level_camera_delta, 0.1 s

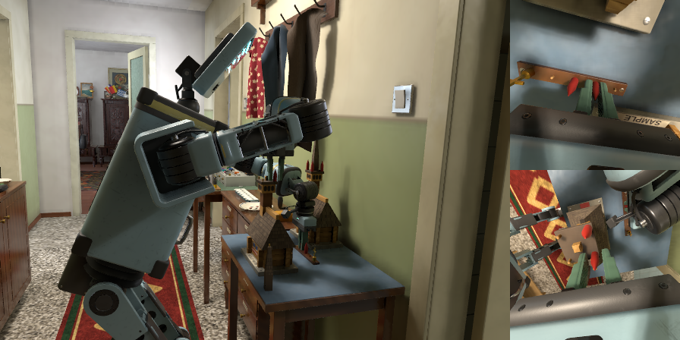R 75 222 1270, 0 100 0, 96 0 29, 24. L 192 493 1348, 0 100 0, -29 0 96, 11. Base. Camera 517, 0 16 99, 100 -3 0

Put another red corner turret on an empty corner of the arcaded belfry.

R501475500500500500500 L498475503500500500489
